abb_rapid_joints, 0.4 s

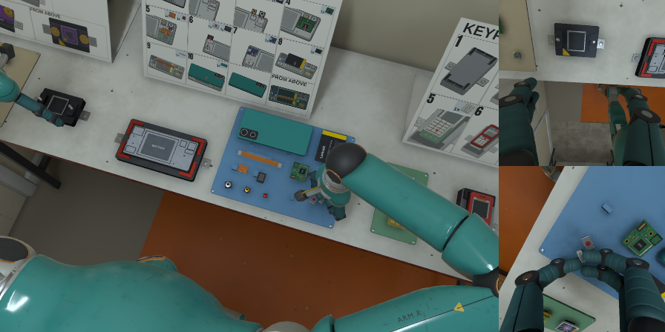R joints 128 87 -107 127 98 -70 22, 415 -255 863, 0 0 -100, 77 64 0, 0, tips 0 -9 130, 12 9 132, -12 5 130. L joints 56 118 -20 118 -62 87 -58, 380 393 990, 1 -1 -100, 0 -100 1, 126, tips 0 75 145, 12 -74 147, -12 -74 147. Torso joints 392. Base. Camera 134 -175 1794, 31 10 -94, 29 -96 -1
T_ROB_R: MoveAbsJ [128.0,86.7,-107.3,126.7,98.3,-69.6,22.1], vmax, fine, tool0;
T_ROB_R: g_MoveTo 0.0;
T_ROB_R: Set_thumb [0.0,-9.3,130.5];
T_ROB_R: Set_index [11.5,8.6,131.9];
T_ROB_R: Set_middle [-11.5,5.2,130.4];
T_ROB_L: MoveAbsJ [56.4,118.3,-20.3,118.1,-62.3,87.3,-58.2], vmax, fine, tool0;
T_ROB_L: g_MoveTo 126.1;
T_ROB_L: Set_thumb [0.0,75.1,145.4];
T_ROB_L: Set_index [11.5,-74.0,146.6];
T_ROB_L: Set_middle [-11.5,-74.0,146.5];
Set_torso [392.4];
Set_base [0.0,0.0,0.0];

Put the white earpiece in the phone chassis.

T_ROB_R: MoveAbsJ [128.3,86.7,-107.1,126.8,98.6,-69.9,22.2], vmax, fine, tool0;
T_ROB_R: g_MoveTo 0.3;
T_ROB_R: Set_thumb [0.0,-7.4,128.2];
T_ROB_R: Set_index [11.5,4.6,129.4];
T_ROB_R: Set_middle [-11.5,5.1,129.6];
Set_base [0.0,-0.1,0.0];
